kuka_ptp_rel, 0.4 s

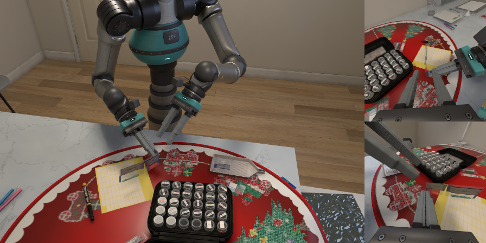R joints -26 8 21 134 -142 56 -21, 364 -247 56, 83 16 -53, 17 -98 -2, 0. L joints 45 4 -57 97 54 -68 167, 382 -216 126, 12 -74 -66, -99 -17 0, 34. Torso joints 185. Camera 970 -541 694, -66 44 -61, 55 83 -1

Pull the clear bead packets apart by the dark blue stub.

; hold
